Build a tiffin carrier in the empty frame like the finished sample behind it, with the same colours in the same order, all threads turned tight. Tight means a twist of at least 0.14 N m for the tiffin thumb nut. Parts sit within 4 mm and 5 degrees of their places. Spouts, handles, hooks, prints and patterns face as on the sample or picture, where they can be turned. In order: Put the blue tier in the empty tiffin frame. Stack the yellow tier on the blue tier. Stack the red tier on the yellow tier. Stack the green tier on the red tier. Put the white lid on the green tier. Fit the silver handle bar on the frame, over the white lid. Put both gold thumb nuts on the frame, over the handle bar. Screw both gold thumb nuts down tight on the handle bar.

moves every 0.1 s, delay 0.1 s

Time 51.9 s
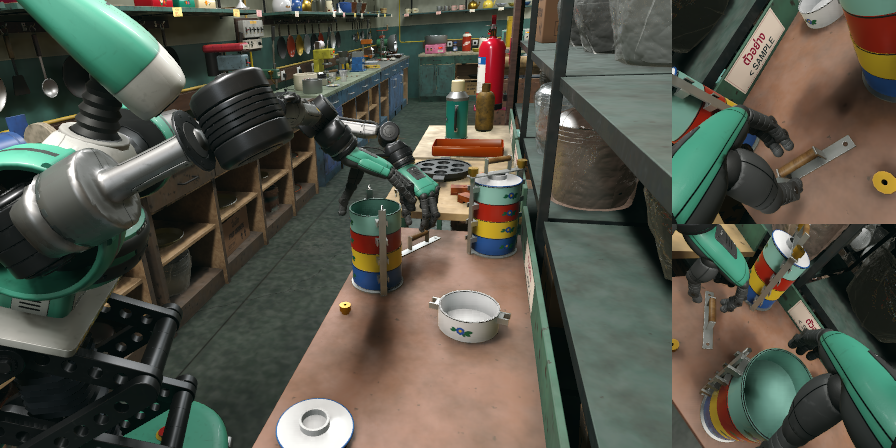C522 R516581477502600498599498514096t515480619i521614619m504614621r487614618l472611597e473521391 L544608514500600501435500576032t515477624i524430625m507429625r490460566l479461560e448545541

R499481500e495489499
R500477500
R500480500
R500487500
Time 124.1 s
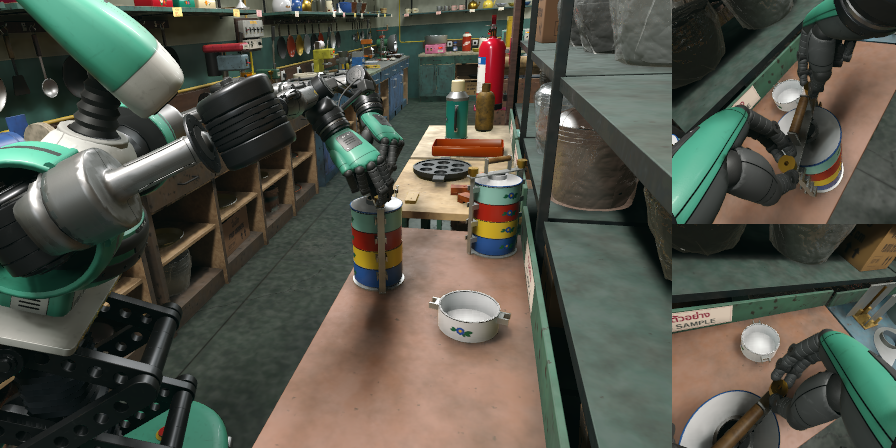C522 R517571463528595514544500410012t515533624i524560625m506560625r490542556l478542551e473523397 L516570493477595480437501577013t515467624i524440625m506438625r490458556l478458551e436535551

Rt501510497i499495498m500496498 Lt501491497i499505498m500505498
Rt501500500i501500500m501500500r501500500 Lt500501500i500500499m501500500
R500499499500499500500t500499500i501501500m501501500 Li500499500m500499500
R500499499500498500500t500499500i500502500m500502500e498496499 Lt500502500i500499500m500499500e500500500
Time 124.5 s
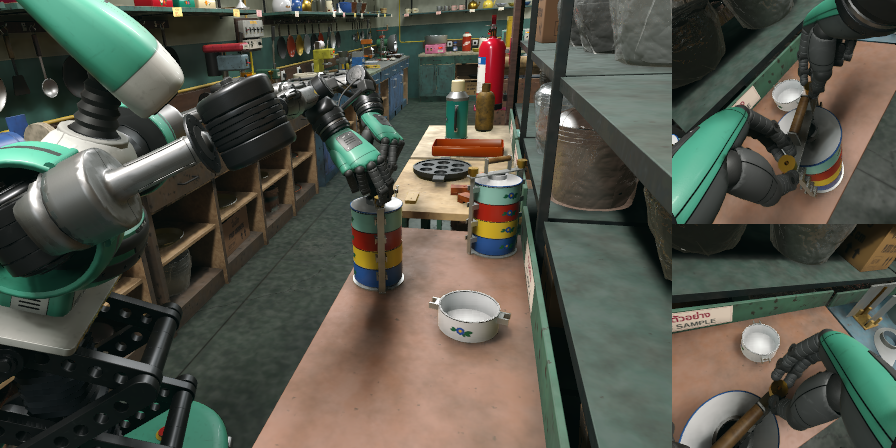C522 R517570463528595515545500411015t515531624i525561625m506561625r490542556l478542551e473523396 L516570493477595480437501577016t515468624i524438625m507436626r490458556l478458551e436535551

R499499500500497500500t500499500i500502500m500502500 L499499500500499500500t500502500i500498500m500498500
R499499500500495500500t500498500i500503500m500503500 L499499500500497500500t500503500i500497500m500497500
R500499499500480500500t500495499i500505500m500505500r500498503l500499501 L499499500500487500500t500504500i500495500m500496499r500500502l500500502
R502500497500460500500t500496500m500504500r499498506l501497503 L498500500500473500500r500502506l500501503e478497514
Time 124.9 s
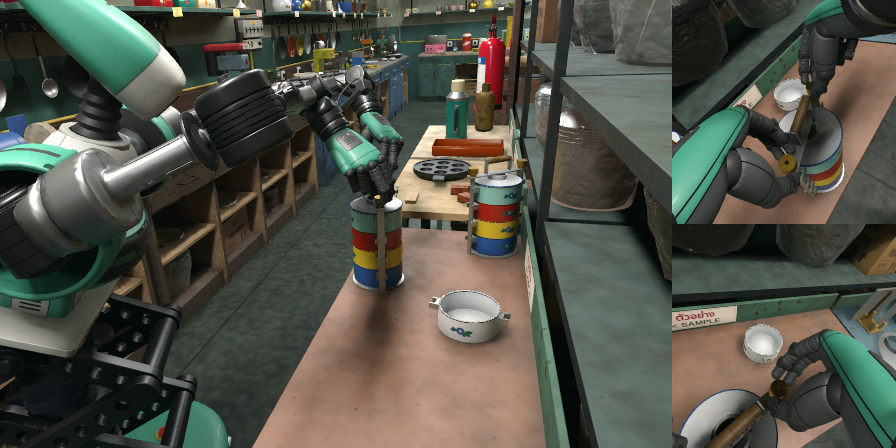C522 R517570463526595518555500417021t515528624i525565625m506565625r491542557l478542551e473521393 L516571493478595478431501573022t514471624i524435625m506433625r490458557l478458551e434535553

R502499496500450500500i499502500r499500505l501498506 L497499500500462500500m500499500r500500505l501503504
R501498497500452500500r500500503l500499504 L497499500500457500500r500501503l501502505
R501500499500455500500i499500500r500500502l500500502e498509452 L497499500500456500500r500500502l500500503
R502500500500457500500r500500502l500500502 L497499499500455500500m500501500r500500502l500500503
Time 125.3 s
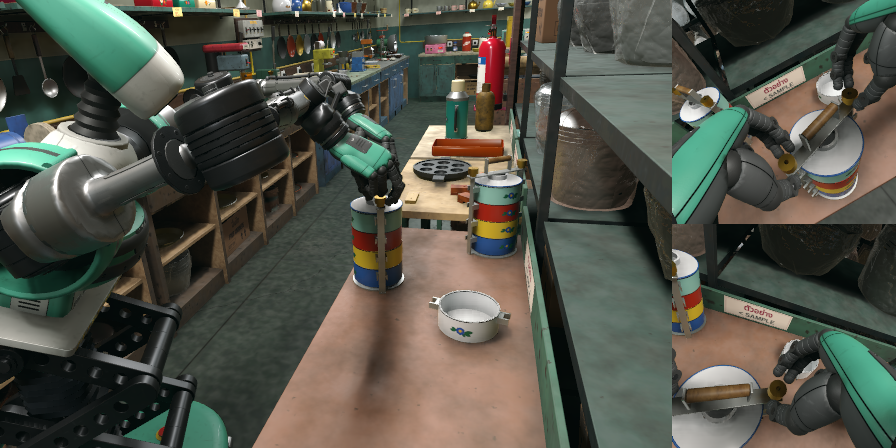C522 R517570462510595529595499469026t515526624i524567625m506567625r490540562l478540556e473523371 L515571493492595470403500524026t514473624i524433625m507432625r490459562l478461557e423531558

R503499499500457500500r500500502 L497498498500455500500t501501501r500500502
R503501499501457500500r500500502 L498500498500454500500r500500502
R503501500501455500500r500500502l500500502 L499499498500452500500r500500502l501500501e512479485
R503500500501454500500e501521486 L499499498500450500500
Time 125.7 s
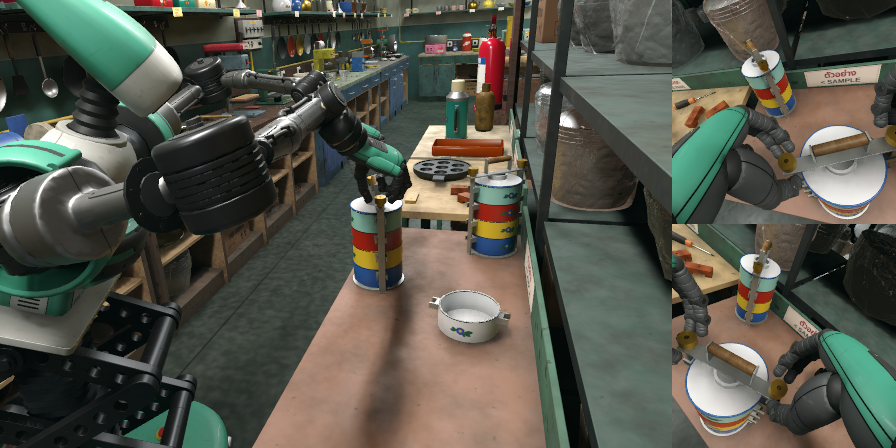C522 R518570462492595530596499529027t515526624i523567625m506567625r490540565l478540558e471531359 L515571493512595471408500462026t515474625i524433625m507432625r490459564l478461559e422522555

R503499501501455500500r500500501 L498500498500448500500
R503497501501458500500 L499498498501447500500r500501501
R502500501501465500500 L499498498501455500500e535487465
R501500501501474500500 L499499498501469500500e528503478
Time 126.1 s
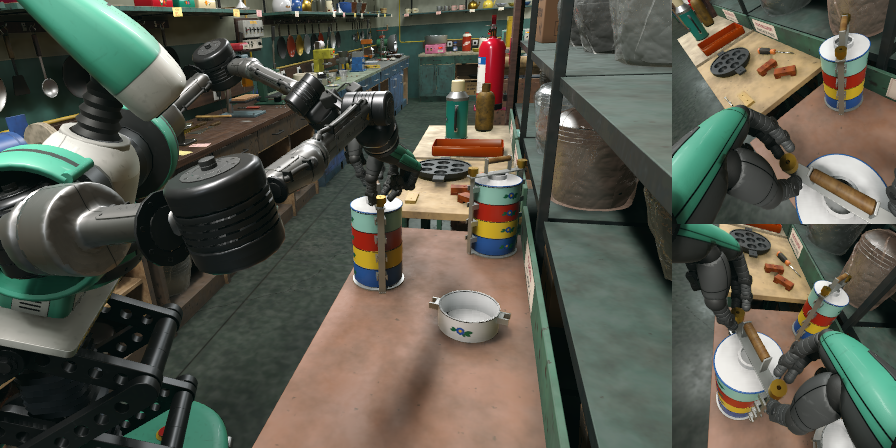C522 R518570462477595521564499576027t515526624i523567625m506567625r490540566l478540559e474539360 L515571492528595485453500412026t515474625i524433625m507433625r490460566l479461559e434513542

R500500502500485500500 L499500499500483501500
R499500501500493500500 L499501500500493501500
R500498500
hold
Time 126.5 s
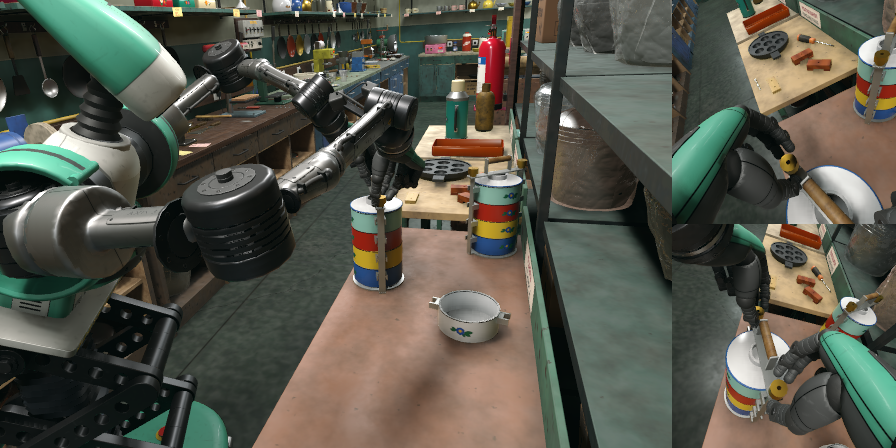C522 R518570462475595518553498585027t515526624i523567625m506567625r490540566l478540559e475541362 L515571492530595489467500406026t515474625i524433625m507433625r490460566l479461559e438515539

hold
Rt500505500i500496500m500495500 L501500500500502500500t500494500i500505500m500505500
R499500500499501500500 L502500501500506500500e498505506
R499500500499502500500t500505500m500495500 L501499501500517500500t500494500i500505500m500505500
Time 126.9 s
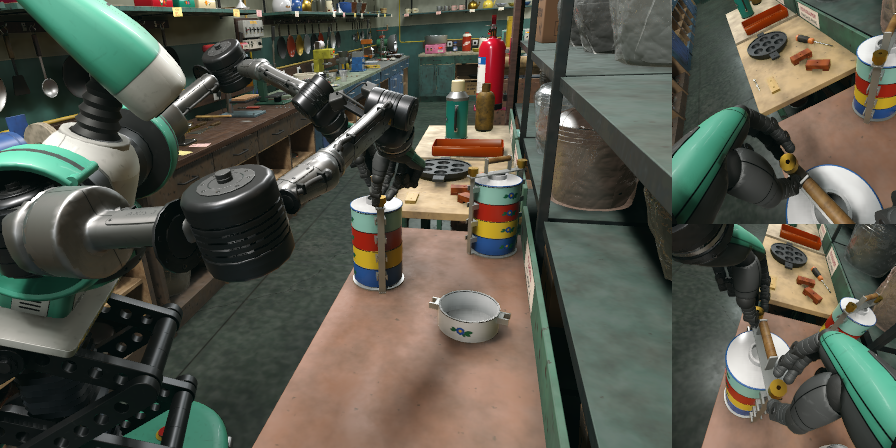C522 R518570462475595518553499585020t515529624i523564625m506564625r490540566l478540559e475541362 L515571492529595488464500407019t515470625i524436625m506436626r490460566l479461559e438516540

R499499500500506500500t500504500i500496500m500495500 L500499502500531500500t500496500i500505500m500500499
R498500500500517500500t500504500 L500500502500546500500t500490497i499504499m500504498r500500499
R498500499500530500500t501501500i500501500m500499500 L501500502500556501500t502479492i498510497m499510496r500500497l500500498e463527539
R497500499500540500500t502513496i499496498m500495497r500500499l501500499e491475488 L502500502500557500500t503472487i497513494m499514494
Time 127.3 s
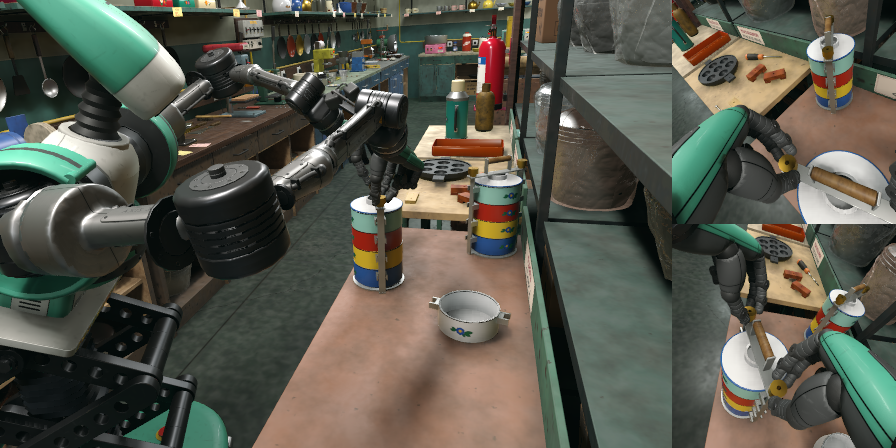C522 R518570462479595523571499570016t514531625i524562625m506561626r490540566l478540559e473538359 L515571493517595475419499442013t516466624i524438626m506437625r490460565l479461559e427522553

R496500499500546500500t504525490i498490496m499489494r500500497l501500497 L502499503500553499500i497514494m499514494r500500497l501500497
R496500499500548500500t504531487i498486495m499486493e498480508 L503499502499550499500t502475490i498513495m500514495r500500497
R497499500500548500500t504531486i498485495m499485493r500500497e503486520 L503499501499548500500t501478491m500513496l501499498
R497499501500547500500t504531486i498483494m500485493r500500497l500500498 L503499501499547500500t502474489i498514495m500514495r500500497l500500498e511516500
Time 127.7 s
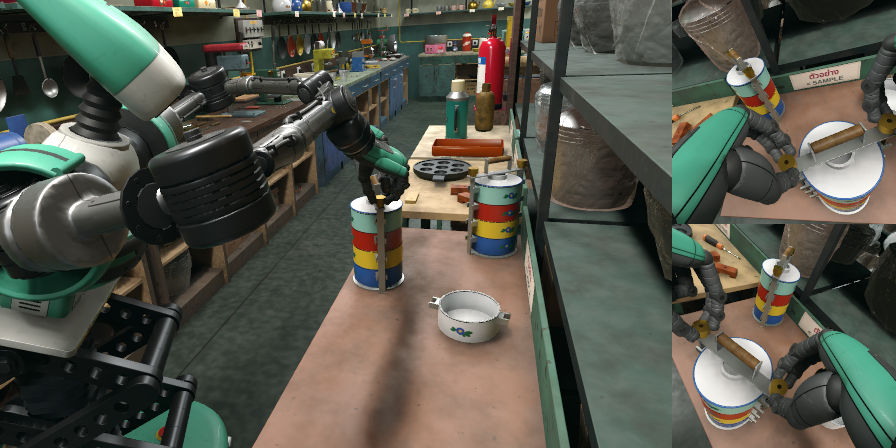C522 R517570462496595531599500513012t514534624i523562625m506559624r490540563l479540556e472530360 L516571493497595469400499509012t516465624i524439625m506439625r490460561l479460556e422531558

R497499502500550500500l500500498 L503499500500548500500t501476490i498512496m500512495l500500498
R497499502499554500500t505529487i498485494r500500497l501501498e505482554 L502500500500551500500t501475490r500499497l500500498
R497498502499557500500t505527488i497487495m498486493r500500497l501501498e500479563 L501499499499545499500t501473489i497513496m500513495l500499498
R497498503499558500500t504524490i497488496m498488494l500501498 L500499498499531499500t501475490i497512496m500512495r500499498l500499498
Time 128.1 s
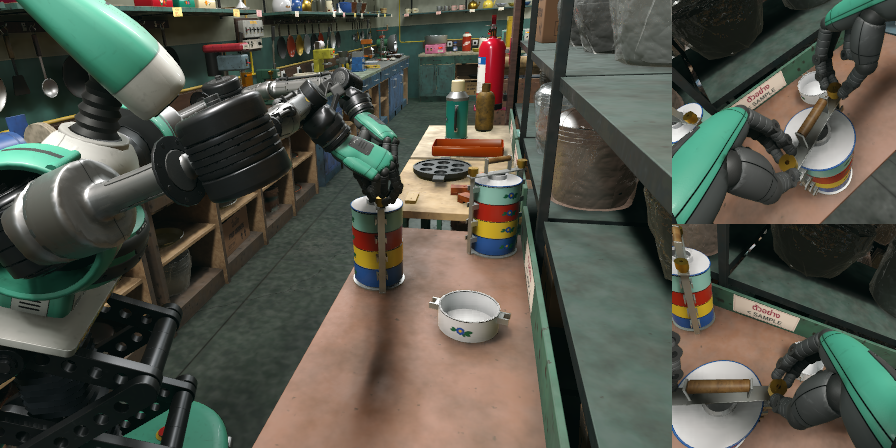C522 R517571462518595527583501444012t514534624i524561625m507560625r490540560l479540554e474523380 L516571493479595477427500568012t516466624i524439625m506439625r490460558l479460553e433536553

R496498503499549500500t504523491i498489496m499489495r500501497l500500498 L499499499500517499500t501476490i498511496m500511495r500499498
R496499502499533500500t504522492l500500498e495500539 L499499499500507500500t500478492i498511496m500510496l500499499
R498499500500517500500t504521492l500501498e495495522 Lt499486495i499507497m500507497r500499499l500499499
R499498500500507500500t503521492i498489496r499501499 Lt499487496i498506498m499506498r500499499
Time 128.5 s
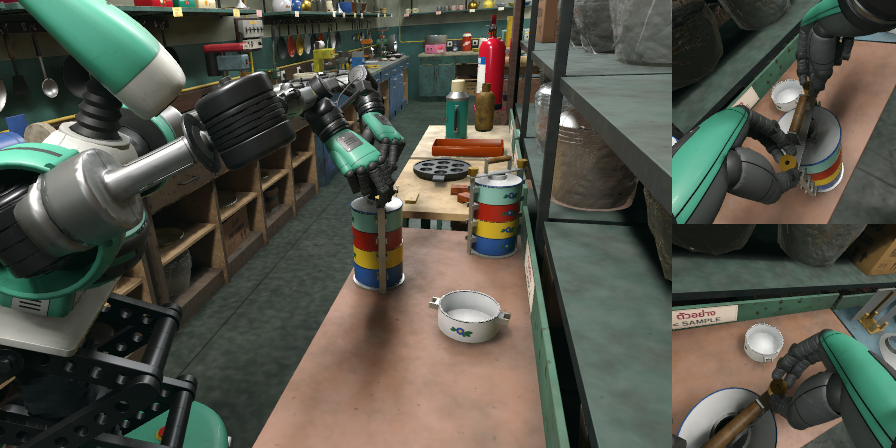C522 R517571463528595515545500411012t515533624i524562625m507560625r491541557l479541551e472522396 L516570493476595480438501579012t516466624i524439625m507439625r490459557l478459551e436536551

Rt503520492m499490495 Li499505498r500498499
Rt503520493r499502499 Lt499484495i498506498
hold
Rt503521492 Li499507498m500507497
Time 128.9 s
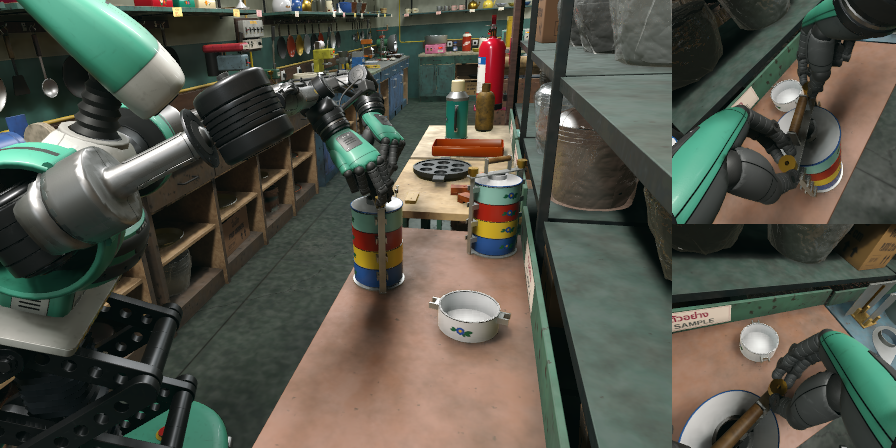C522 R517571463528595514544500410012t515533624i524562625m506560625r490543556l478542551e472521397 L516570493476595480438501579013t515466624i524439625m505438625r490457556l478458551e436536551

hold
R499497499
Rt503523491i498488496m499489495
hold
Lt500486495i498506498
hold
Rt503518494i499491497m500492496 Lt500489496i499505498m500505498
R499498500500498500500t501506498i500497499m500497499 Lt500496499i500502499m500502499
R499498499500494500500t500499500i500501500m500501500 Lt500501500i501500500m500499500
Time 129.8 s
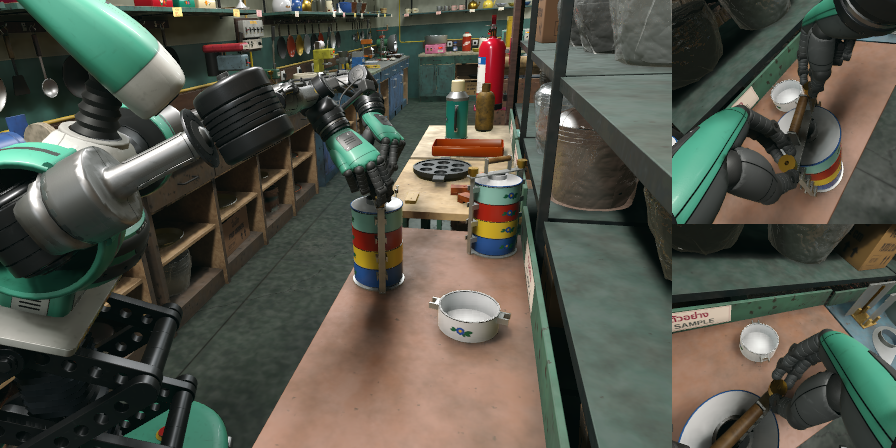C522 R517571463528595514544500410013t515533624i524562625m505560625r490543556l478542551e472521397 L516570493476595480438501579013t515467624i524439625m505438625r490457556l478458551e436536551

R499498499500482500500t500499500i500501500m500501500 L500499501500498500500t500501500i500499500m500499500
R500498498500467500500t500499500i500502500m500502500 L499499501500494500500t500502500i500498500m500498500
R502499498500452500500t500498500i500502500m500502500e501497446 L499500501500481500500t500502500i500498500m500498500
R503500497500444500500t500495500i500504500m500506500r500499501l500499501 L498500500500468500500t500506500i500495500m500495500r500501501l500501501
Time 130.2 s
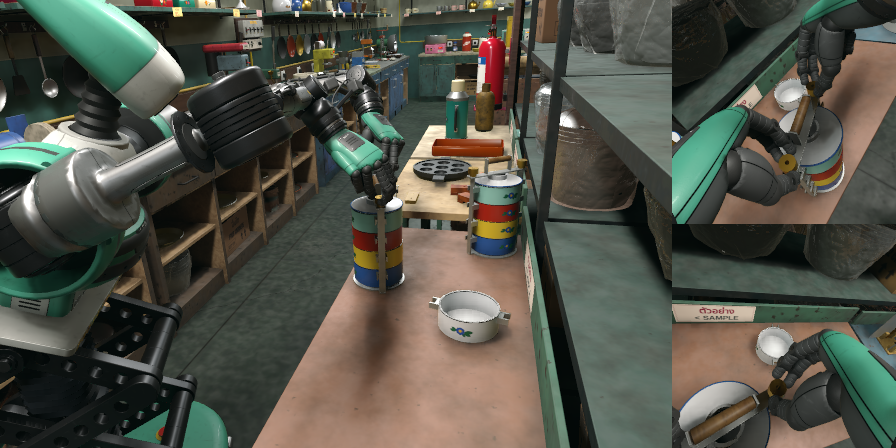C522 R517570462520595524577500436018t515531624i524564625m505562625r490543556l478542551e473520383 L516571493478595478430500571018t515469624i524436625m505436625r490457556l478458551e434536553

R502500498500445500500t500495500r500499502 L497499500500459500500t500505500r500501502
R501499498501449500500i500501500m501504500r500498506l500499504e497517448 L497498500500456500500i499498500m501498500r500502506l501502505
R502500499501452500500r500499504l500499504 L497498499500454500500t500501500r500501504l501501504
R503500500501454500500r501497504l501499506 L497498499500454499500r500503504l501502504
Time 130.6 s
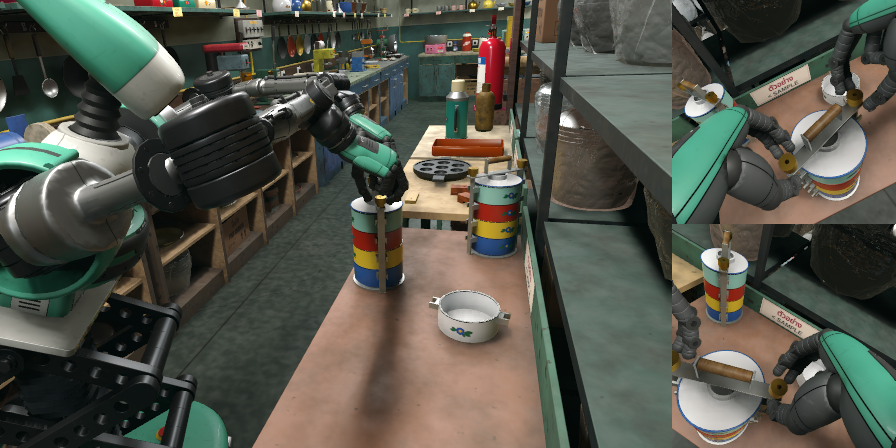C522 R517570462500595531600499504026t515526624i524567625m506567625r490541560l478540554e471526363 L516571493494595470402500519026t515474624i524433625m506432625r490459560l479460555e423530558

R503501500501455500500r500498503l501499504 L497499498500454499500r500502503l500500504e495482496
R503500501501455500500i500501500r500499503l501499504 L498499498500452500500r500501503l500500504
R503500501500455500500r500500502l500500502e506523501 L499500498500448500500r500500502l500500502
R503499501501458500500 L499498498500446500500r500500502l500500501
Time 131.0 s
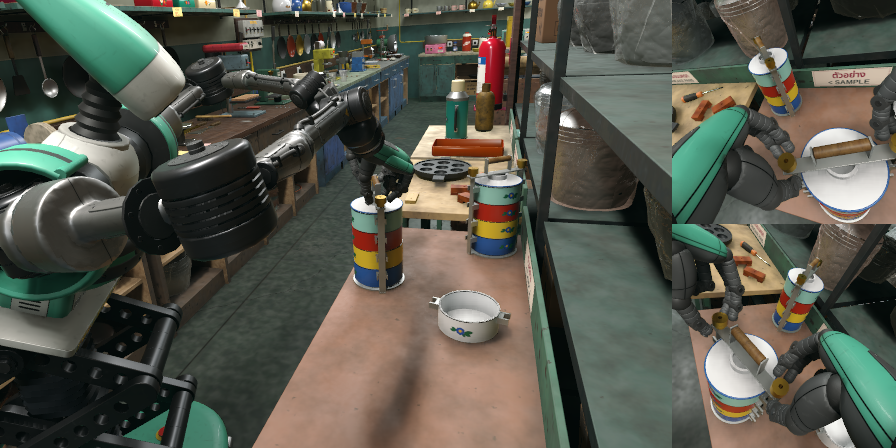C522 R518570462482595524579499562027t515526624i524567625m506568625r490539564l479539559e472536358 L515571493514595472411500454026t515474624i524433625m506432625r490461564l478461559e424521554

R502499501501468500500r500501501 L498499498500446500500r500500502e535475463
R501500501501480500500r500501501 L499499498500450500500r500499501
R500500501500491500500r500501501 L499500498501464501500r500499501e530493470
Rr500500501 L499499498501478501500
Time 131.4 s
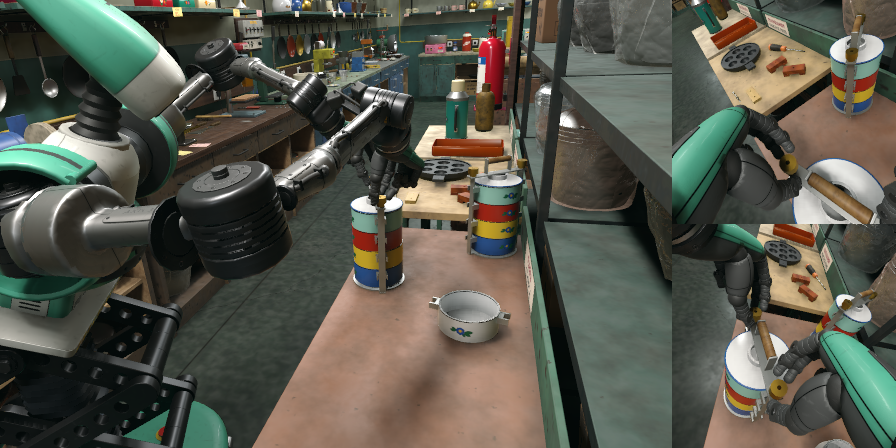C522 R518570462475595518555498584027t515526624i524568625m506568625r490540565l478539559e475541362 L516571493529595486458500409026t515474624i524433625m506432625r490460566l478461559e436514541

Rr500500501
hold
hold
hold
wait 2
